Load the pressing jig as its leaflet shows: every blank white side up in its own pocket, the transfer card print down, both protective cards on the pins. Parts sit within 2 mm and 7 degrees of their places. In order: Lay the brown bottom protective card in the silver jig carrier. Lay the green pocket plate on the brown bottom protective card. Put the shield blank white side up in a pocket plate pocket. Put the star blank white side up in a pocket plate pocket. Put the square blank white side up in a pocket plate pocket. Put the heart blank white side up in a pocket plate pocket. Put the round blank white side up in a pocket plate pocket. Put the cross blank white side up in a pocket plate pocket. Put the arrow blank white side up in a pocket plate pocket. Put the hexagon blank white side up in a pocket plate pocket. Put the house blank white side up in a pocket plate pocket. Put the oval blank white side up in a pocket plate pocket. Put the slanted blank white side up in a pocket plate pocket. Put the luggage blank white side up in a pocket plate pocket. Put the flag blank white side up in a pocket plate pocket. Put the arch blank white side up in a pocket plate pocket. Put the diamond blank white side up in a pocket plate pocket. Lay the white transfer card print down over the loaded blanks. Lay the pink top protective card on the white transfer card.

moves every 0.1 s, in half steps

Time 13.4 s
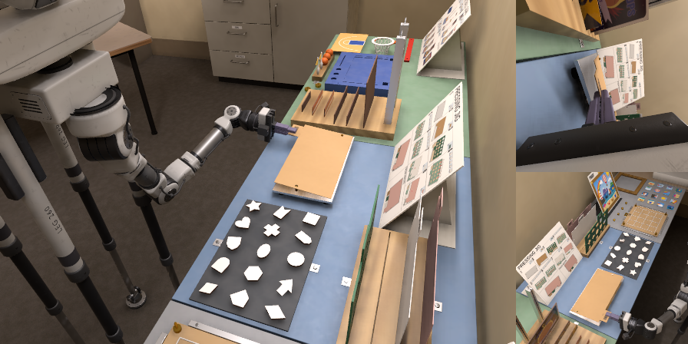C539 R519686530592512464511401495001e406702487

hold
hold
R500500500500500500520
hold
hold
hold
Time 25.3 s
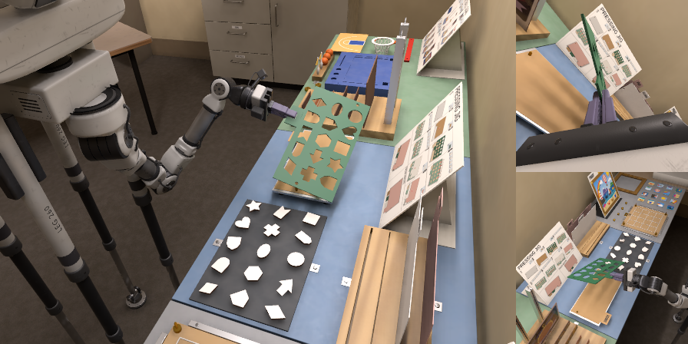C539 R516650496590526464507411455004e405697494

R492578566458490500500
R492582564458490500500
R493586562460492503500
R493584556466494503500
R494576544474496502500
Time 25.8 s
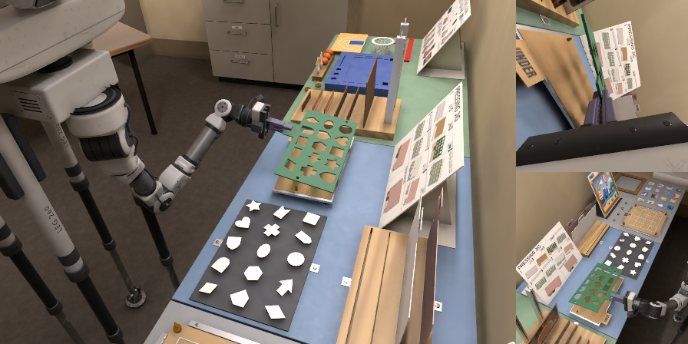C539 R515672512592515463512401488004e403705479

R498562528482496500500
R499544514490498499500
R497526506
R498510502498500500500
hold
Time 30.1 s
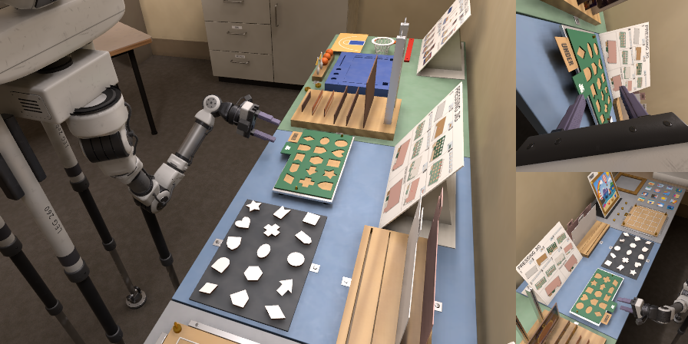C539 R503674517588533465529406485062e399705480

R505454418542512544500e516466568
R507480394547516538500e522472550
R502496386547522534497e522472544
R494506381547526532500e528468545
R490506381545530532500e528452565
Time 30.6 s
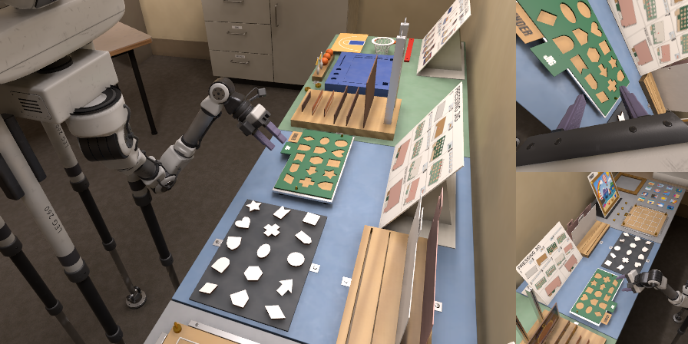C539 R503671488564572475550435443062e405697494

R484508380542534530500e524418596
R476510381538536529496e528382617
R466512381535538531500e546354616
R460514382533540531500e574334597
R454518384529542531500e597336565
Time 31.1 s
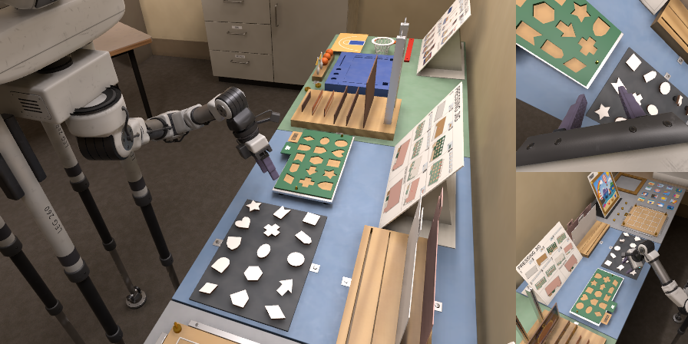C539 R495674457535593488538474411058e416665521

R448520383524544528500e612352528
R442520385520544528500e621382494
R435522388518544528500e625404469
R429524391516546525500
R427528397512544523497
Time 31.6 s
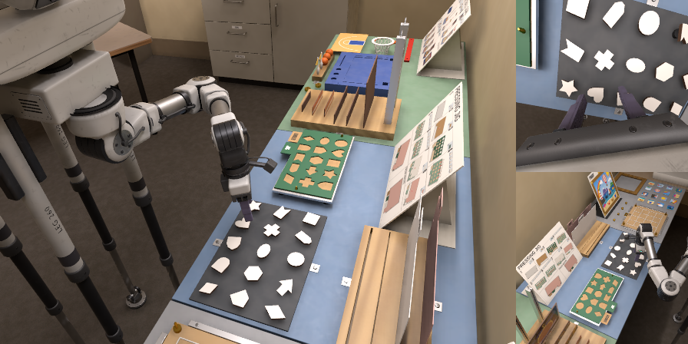C539 R478680429509600498503497400058e448636518

R435540416508536521500
R451552442505526514500
R473550468501514508500
R489538487
R498520498
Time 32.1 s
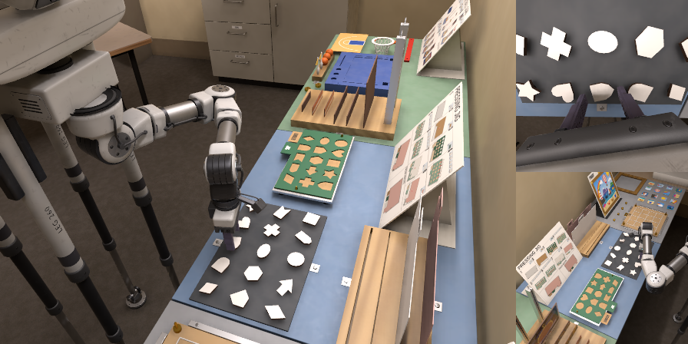C539 R469692418500600501487501401055e461640507

hold
hold
hold
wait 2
R498510498
R498518498
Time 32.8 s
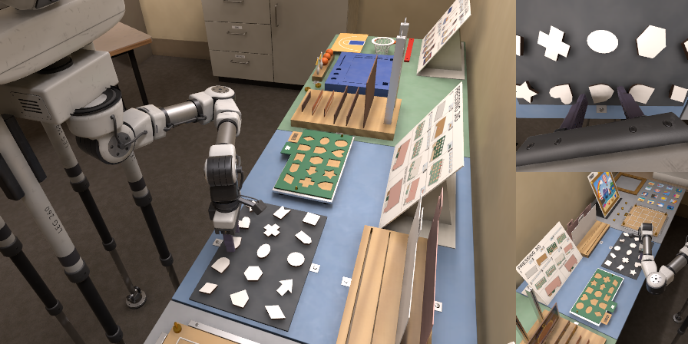C539 R469693418499600500487500401055e461641507

R498518498
R500512500
hold
hold
R500500500500500500460
R500500500500500500460
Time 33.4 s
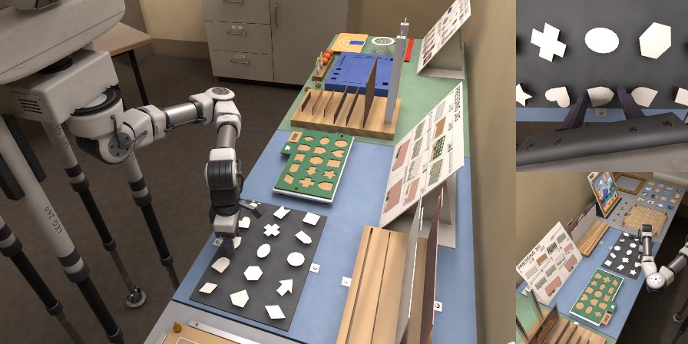C539 R469695418500600500487500401055e461642507

R500500500500500500460
R500500500500500500460
R500500500500500500490
R500500500500500500490
R500500500500500500490
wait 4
R502486500
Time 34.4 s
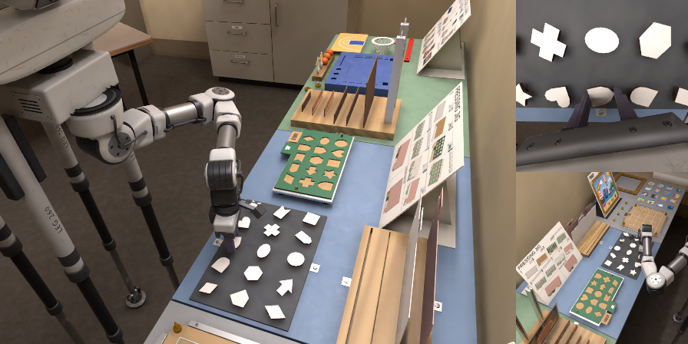C539 R469695418499600500487500401042e461642507

R504470500500502500500
R511450507500510500500e502478504
R525438518500520500500e495472512
R553454539500540500500
R575480557500560500500
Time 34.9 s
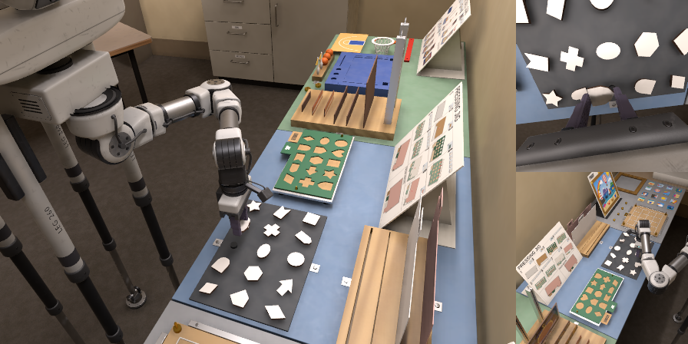C539 R477683423500600500466500406042e459636510

R589494566500570500500
R591498566500572500500
R591498566500572500500
R589498566500572498500
R589498566500572498500e494494503
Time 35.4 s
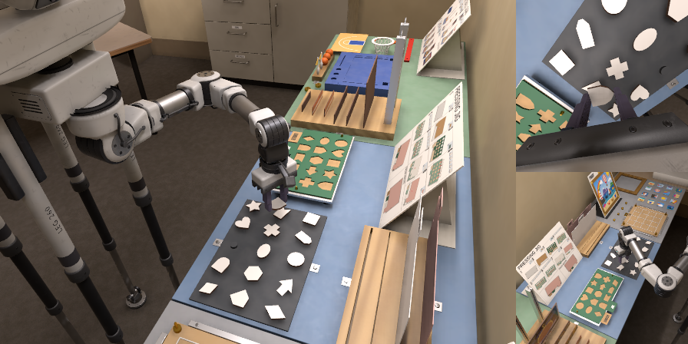C539 R501683441499600500416499446042e452632516

R589498564500572498500
R591500564500572500500
R591500566502572498500
R589498566502572498500
R587500564500570498500
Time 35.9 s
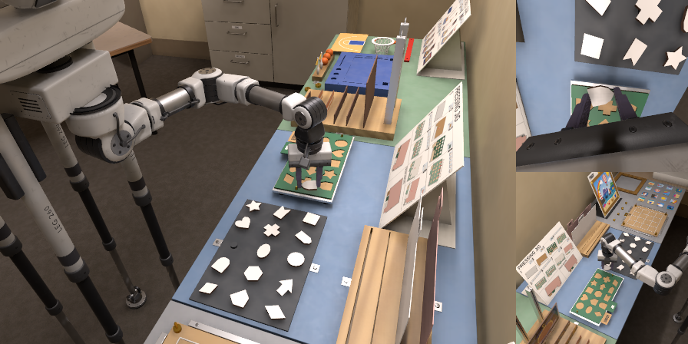C539 R524682458499600500400499508042e454629515

R578514555500562500500
R561530541500550498500
R536536523500530498500
R513532509
R502520502
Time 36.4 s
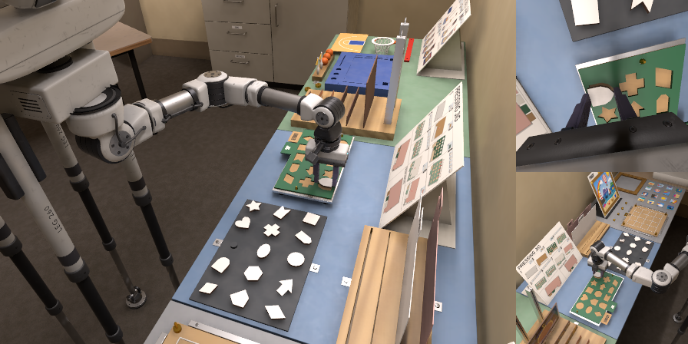C539 R535689466499600500407499537042e458630512

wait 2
R500500498
hold
R498502498
R498504500502500500500
hold
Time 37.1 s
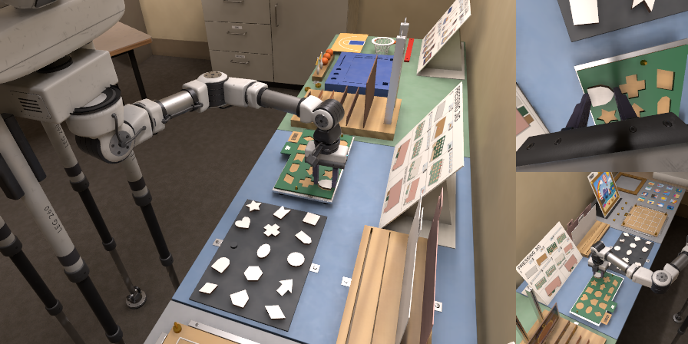C539 R535690466500600501407499537042e458631512

R500504500
R500506500
R500508500
hold
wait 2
R500500500500500500510
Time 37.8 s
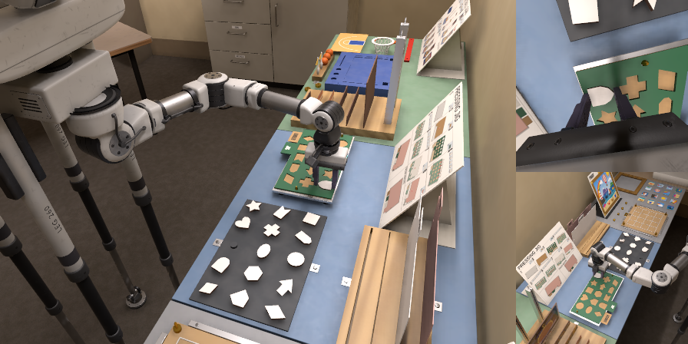C539 R535691466500600501407499537042e458631512

R500500500500500500505
hold
hold
hold
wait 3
R500488498
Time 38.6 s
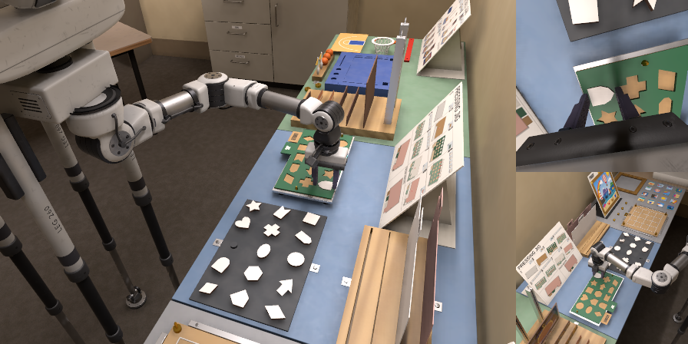C539 R535691466500600501407499537047e458631512

R496474498e502494500
R473462492500498500500
R441460485500494500503
R410472476500490500500
R388490472500488500504
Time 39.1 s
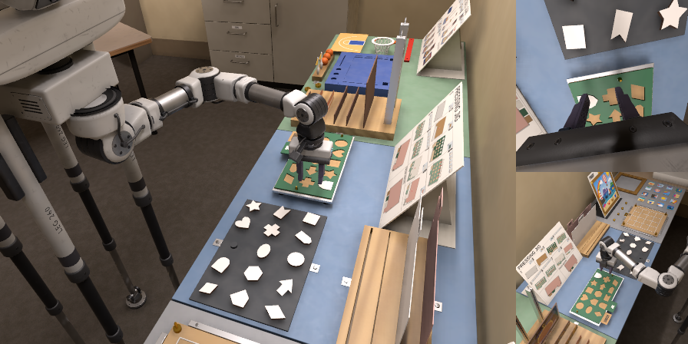C539 R521683462500600501405500532047e452629517

R378502469500488502500
R374502469498486502500e439516533
R374502469498486502500
R380504469498488502503
R400522473500490502500
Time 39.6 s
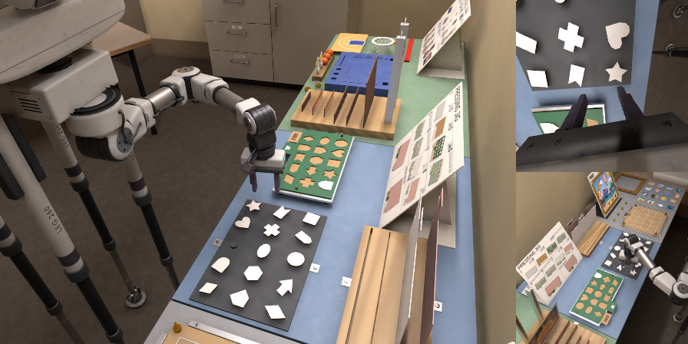C539 R489684454500600500402500521054e436631525

R426538479500492502500
R459542488
R484534497
R496520500
hold
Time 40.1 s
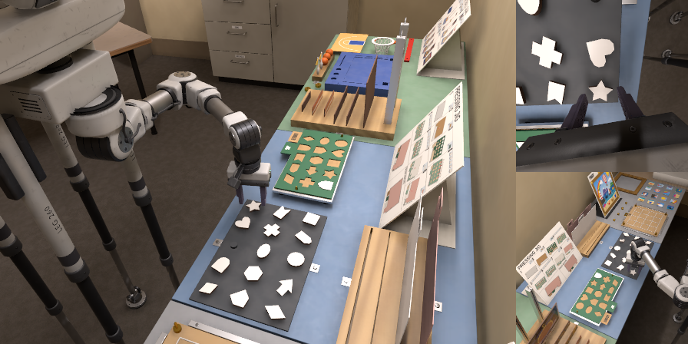C539 R481692452499600500402499519054e431635527

hold
hold
R500508500500498500500
R500518498
R500518498
R500512500
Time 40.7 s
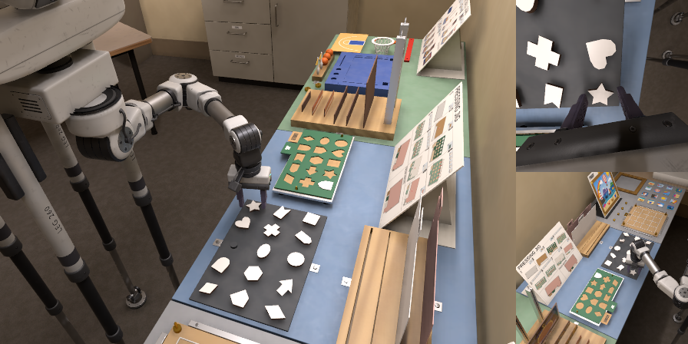C539 R481695451499600500402499518054e432637526

hold
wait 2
R500500500500500500460
R500500500500500500460
R500500500500500500460
hold
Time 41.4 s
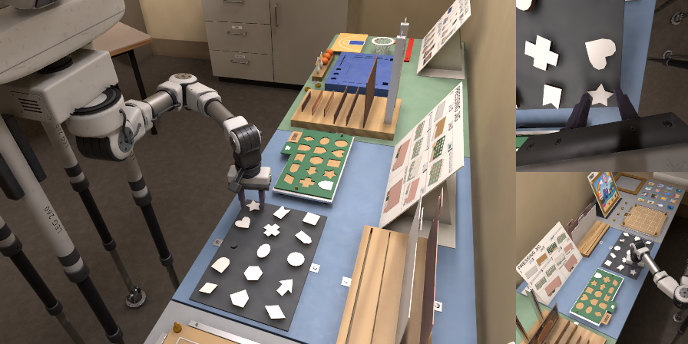C539 R481695452499600500402499518041e431637526

R500500500500500500460
R500500500500500500490
R500500500500500500490
R500500500500500500490
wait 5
R502486500
R504470500e504492500
R512450505500498500500e508482499
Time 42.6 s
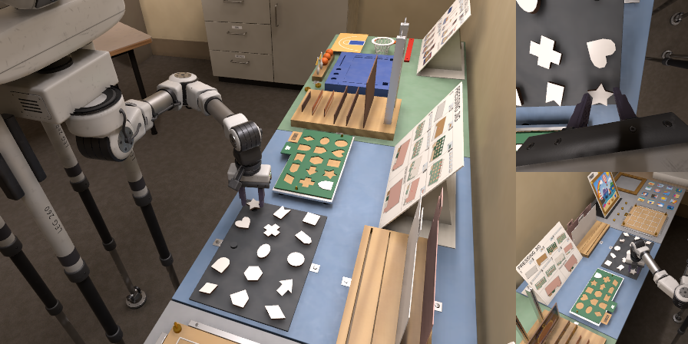C539 R482692452499600500402499518040e432636526

R527440512500494500500e510474501
R562454529500486500500e518474496
R595478542500480500500e529488488
R612494552500476500500
R616498552500474500500
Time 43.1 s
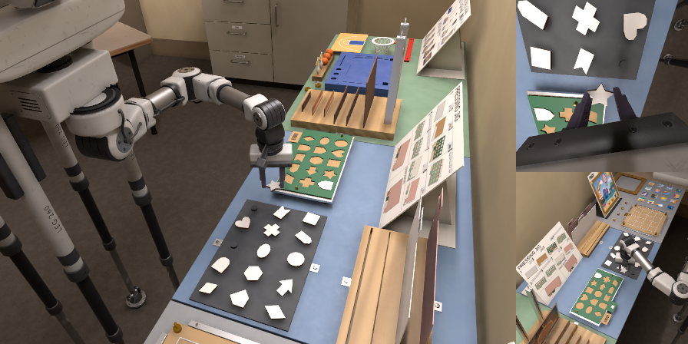C539 R500683460499600500400499504040e438631524

R616498554500474498500
R616498554502476498500
R616500554502476498500
R612502550500476498500
R595514542500480498500
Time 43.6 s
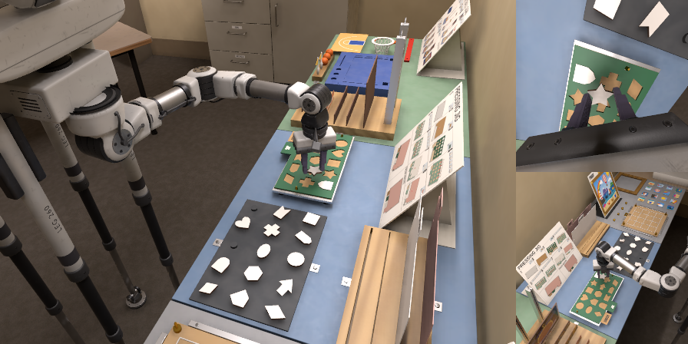C539 R530683474498600500402498482040e451629517

R571528532502484498500
R540536520502490498500
R515534507
R502520502
hold
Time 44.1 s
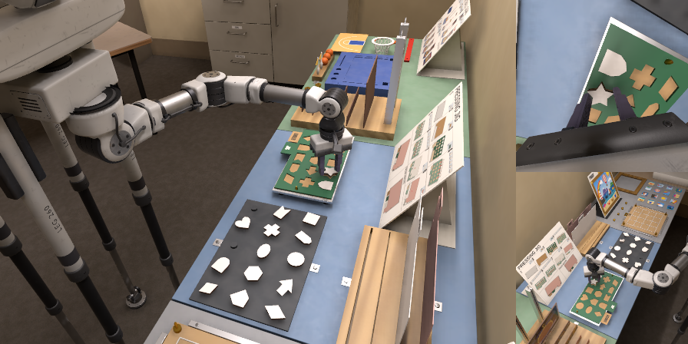C539 R540689479499600500403499474040e457631513

R500502500
hold
hold
hold
R498504500
R498506502
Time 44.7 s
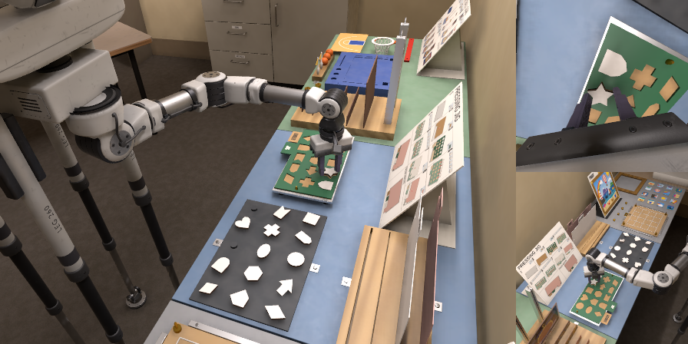C539 R539690478499600500403499474040e457631513

R500508502
R500508500
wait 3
R500500500500500500510
R500500500500500500505
hold
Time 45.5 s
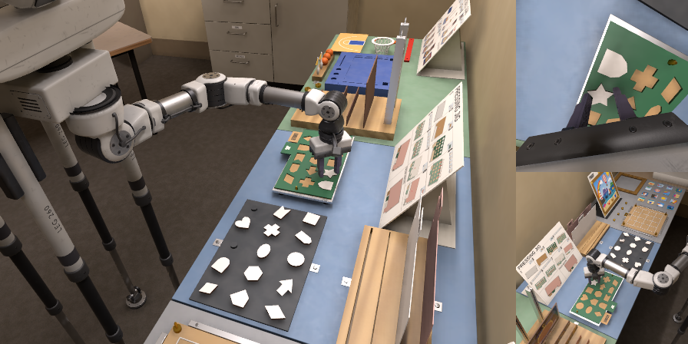C539 R539691479499600500403499474040e456632513

hold
hold
hold
hold
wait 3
R500486498
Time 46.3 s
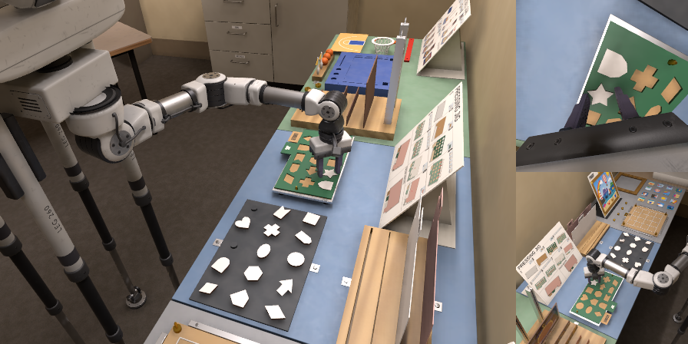C539 R539691479499600500403499474045e456632513

R497470492500504500500
R487460465500520500500e502486500
R472464433500536500503e506492497
R460476404500550500500
R453492390500558500500
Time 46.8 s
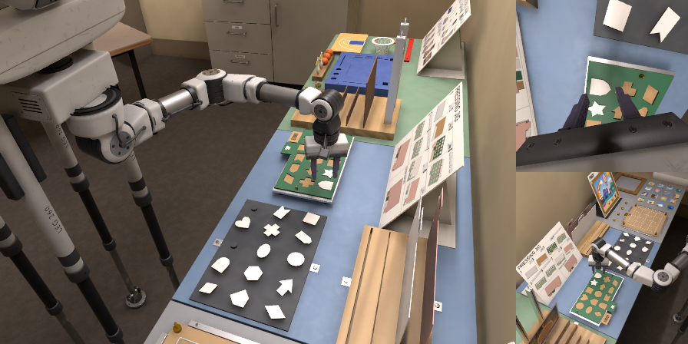C539 R533683463500600501400500503048e457629512

R452502381500562500500
R452506383500562502500
R457518398500554502500
R467532421498544500500
R482540454498526500500
